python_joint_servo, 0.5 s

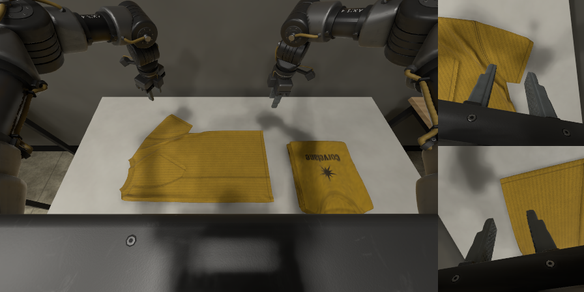R joints 100 19 -118 74 -69 16 55, 617 -221 272, 0 0 -100, -100 0 0, 43. L joints 97 18 -116 67 -73 1 21, 662 268 265, 16 18 -97, 88 -48 5, 40. Torso joints 894. Base. Head 0 60. Camera 117 0 772, 50 0 -87, 0 -100 0
right.servo_j([1.740, 0.332, -2.051, 1.285, -1.204, 0.272, 0.963])
right.gripper.move(0.043)
left.servo_j([1.689, 0.318, -2.016, 1.174, -1.271, 0.021, 0.375])
left.gripper.move(0.040)
torso.move(0.894)
base.move(0.000, 0.000, 0.000)
head.move(-0.001, 1.050)

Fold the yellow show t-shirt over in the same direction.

right.servo_j([1.741, 0.331, -2.050, 1.285, -1.204, 0.273, 0.965])
left.servo_j([1.684, 0.143, -2.089, 0.867, -1.293, 0.147, 0.174])
